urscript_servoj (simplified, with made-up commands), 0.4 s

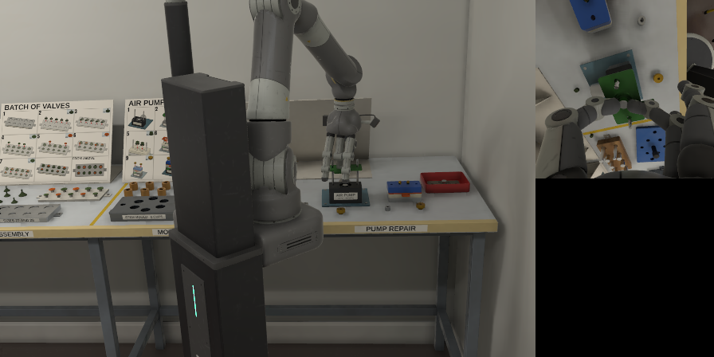R joints -46 13 -22 118 -9 59 152, 461 197 917, -1 0 -100, -84 -54 0, 9, tips 0 -19 157, 30 95 176, 0 14 160, -30 97 176. Torso joints 661. Base. Camera -698 -1167 1521, 51 79 -33, 83 -56 -5
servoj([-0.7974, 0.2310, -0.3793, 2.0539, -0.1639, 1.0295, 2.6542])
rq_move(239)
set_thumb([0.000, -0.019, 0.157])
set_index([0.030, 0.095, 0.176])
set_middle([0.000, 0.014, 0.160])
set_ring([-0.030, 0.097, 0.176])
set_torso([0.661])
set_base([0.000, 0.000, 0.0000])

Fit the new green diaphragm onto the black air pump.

servoj([-0.7846, 0.2799, -0.3695, 2.0844, -0.1077, 0.9395, 2.6560])
rq_move(255)
set_thumb([0.000, -0.012, 0.153])
set_middle([0.000, 0.001, 0.152])
set_ring([-0.030, 0.096, 0.176])
set_base([0.000, 0.000, 0.0003])
